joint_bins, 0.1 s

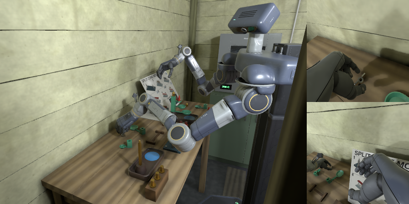R joints 68 62 -31 100 88 -97 37, 456 -302 281, 6 70 -71, 100 -9 0, 44, tips 15 17 124, 21 76 126, 4 77 126, -12 77 122, -27 79 109. L joints 6 59 -62 68 15 -78 93, 655 12 35, 21 -31 -93, -82 -57 0, 17, tips 15 -24 125, 15 -69 125, 6 -44 74, -10 -41 66, -21 -39 60. Torso joints 546. Base. Camera 339 926 547, 15 -93 -34, -99 -15 -1

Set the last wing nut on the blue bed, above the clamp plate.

128 128 128 128 128 128 128 117 128 128 128 128 128 128 128 128 128 128 128 128 128 128 128 128 126 128 126 126 131 128 42 128 127 128 128 130 128 128 128 128 128 128 128 128 128 128 128 128 128 128
